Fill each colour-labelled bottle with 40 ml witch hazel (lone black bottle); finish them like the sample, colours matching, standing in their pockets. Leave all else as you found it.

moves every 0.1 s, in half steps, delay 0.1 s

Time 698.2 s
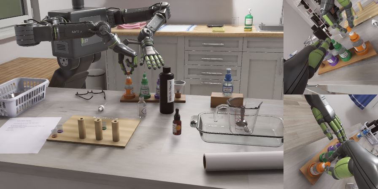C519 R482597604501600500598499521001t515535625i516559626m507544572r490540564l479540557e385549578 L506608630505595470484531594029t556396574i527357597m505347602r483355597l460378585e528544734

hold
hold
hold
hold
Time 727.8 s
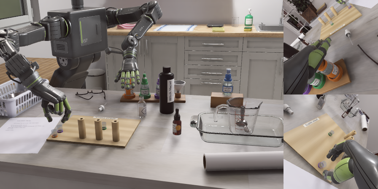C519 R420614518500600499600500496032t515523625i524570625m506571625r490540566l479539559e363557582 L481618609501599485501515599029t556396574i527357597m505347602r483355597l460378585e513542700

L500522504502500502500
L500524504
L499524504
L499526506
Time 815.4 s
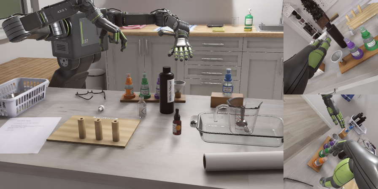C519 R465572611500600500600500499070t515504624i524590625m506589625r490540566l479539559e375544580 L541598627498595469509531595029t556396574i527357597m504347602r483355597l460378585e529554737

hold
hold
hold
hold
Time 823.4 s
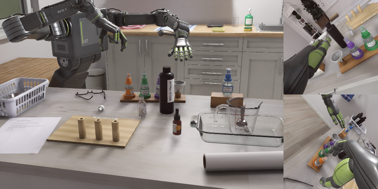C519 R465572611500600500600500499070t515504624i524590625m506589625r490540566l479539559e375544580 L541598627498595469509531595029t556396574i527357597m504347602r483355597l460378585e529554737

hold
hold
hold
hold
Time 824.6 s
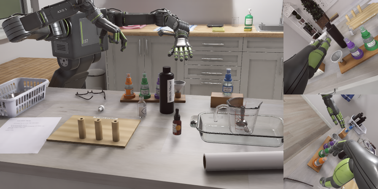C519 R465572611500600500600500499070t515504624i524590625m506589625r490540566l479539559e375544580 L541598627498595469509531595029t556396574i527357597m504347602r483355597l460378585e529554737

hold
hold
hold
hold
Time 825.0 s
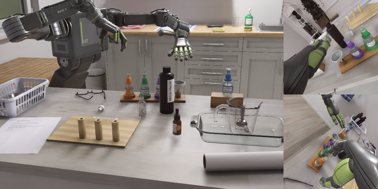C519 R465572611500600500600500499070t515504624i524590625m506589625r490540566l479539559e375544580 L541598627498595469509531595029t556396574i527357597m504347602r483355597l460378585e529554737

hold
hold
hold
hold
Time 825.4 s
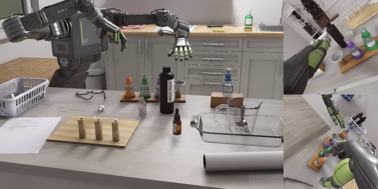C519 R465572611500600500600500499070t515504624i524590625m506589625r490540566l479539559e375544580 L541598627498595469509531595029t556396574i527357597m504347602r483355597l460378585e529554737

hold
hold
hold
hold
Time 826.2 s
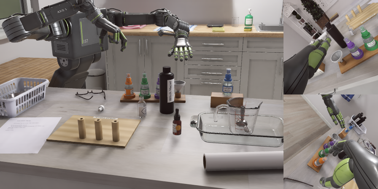C519 R465572611500600500600500499070t515504624i524590625m506589625r490540566l479539559e375544580 L541598627498595469509531595029t556396574i527357597m504347602r483355597l460378585e529554737

hold
hold
hold
hold
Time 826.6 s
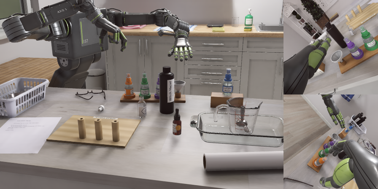C519 R465572611500600500600500499070t515504624i524590625m506589625r490540566l479539559e375544580 L541598627498595469509531595029t556396574i527357597m504347602r483355597l460378585e529554737

hold
hold
hold
hold
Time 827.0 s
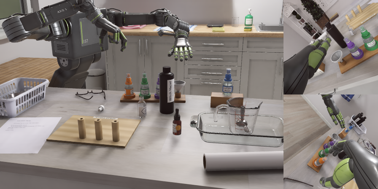C519 R465572611500600500600500499070t515504624i524590625m506589625r490540566l479539559e375544580 L541598627498595469509531595029t556396574i527357597m504347602r483355597l460378585e529554737

hold
hold
hold
hold
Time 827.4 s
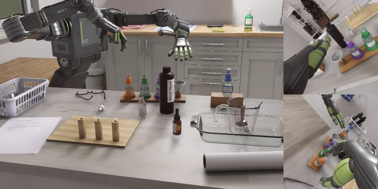C519 R465572611500600500600500499070t515504624i524590625m506589625r490540566l479539559e375544580 L541598627498595469509531595029t556396574i527357597m504347602r483355597l460378585e529554737

hold
hold
hold
hold
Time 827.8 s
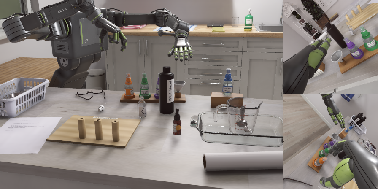C519 R465572611500600500600500499070t515504624i524590625m506589625r490540566l479539559e375544580 L541598627498595469509531595029t556396574i527357597m504347602r483355597l460378585e529554737

done
